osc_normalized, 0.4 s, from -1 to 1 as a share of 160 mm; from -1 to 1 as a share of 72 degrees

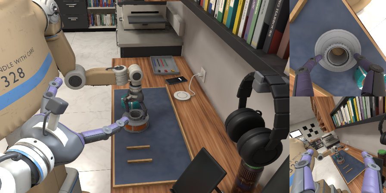R 378 -229 589, 16 98 -7, 90 -17 -39, 126, tips 0 -74 146, 0 74 147. L 348 404 90, 0 0 -100, -90 44 0, 85, tips 0 51 146, 0 -50 147. Base. Camera 532 -587 850, -12 83 -54, 99 15 1

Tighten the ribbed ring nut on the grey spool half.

[0.000, 0.000, 0.000, 0.000, 0.000, 0.000, -1.00, 0.000, 0.000, 0.000, 0.000, 0.000, 0.000, 0.001, -0.002, 0.002, -0.002, -0.001, 0.651, -0.35, 0.000, 0.000, 0.000, 0.000, 0.000, 0.000, 0.000, 0.000, 0.000]
